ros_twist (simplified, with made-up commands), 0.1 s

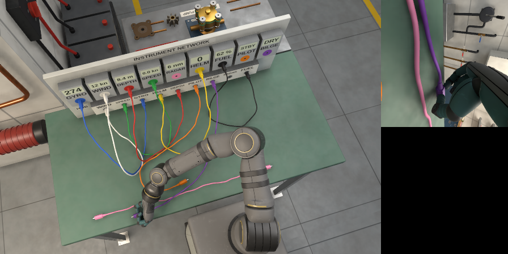R 239 361 6, 11 72 -69, -99 4 -11, 5, tips 14 26 89, 15 50 90, 5 37 61. Base. Camera 67 196 1181, 35 -10 -93, -29 -96 -1

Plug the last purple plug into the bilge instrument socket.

twist: {linear: {x: 0.001, y: 0.001, z: -0.017}, angular: {x: 0.00, y: 0.00, z: 0.00}}
gripper: {position: 0.000}
thumb: {thumb_x: 0.000, thumb_y: 0.000, thumb_z: 0.000}
index: {index_x: 0.000, index_y: 0.000, index_z: 0.000}
middle: {middle_x: 0.000, middle_y: 0.000, middle_z: 0.000}
cmd_vel: {linear: {x: 0.000, y: 0.000}, angular: {z: 0.00}}
